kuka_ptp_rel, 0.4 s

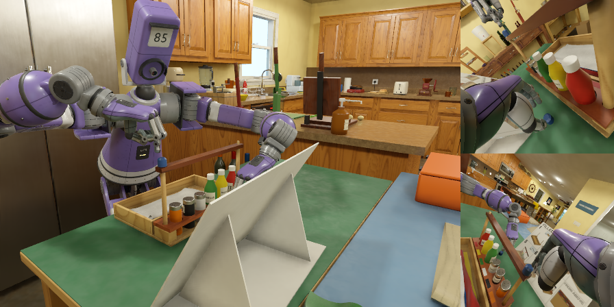R joints 127 60 -75 103 113 -54 -13, 543 -128 248, 11 32 -94, 54 77 33, 0, tips 21 44 80, 17 48 125, 6 44 75, -10 41 66. L joints 110 45 -75 82 113 -69 -58, 560 133 61, 1 -7 -100, -4 100 -7, 34, tips 15 -22 125, 24 -71 125, 6 -72 125, -10 -40 66. Torso joints 324. Base. Camera 1218 -372 424, -80 54 -26, 56 83 1

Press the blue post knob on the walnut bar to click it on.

R: PTP_REL {A1 0.30, A2 -1.12, A3 -0.29, A4 0.10, A5 -1.53, A6 0.35, A7 1.84}
L: PTP_REL {A1 -0.89, A2 -0.06, A3 -0.01, A4 -0.18, A5 -0.32, A6 0.57, A7 -0.58}
L: GRIP(33.9)
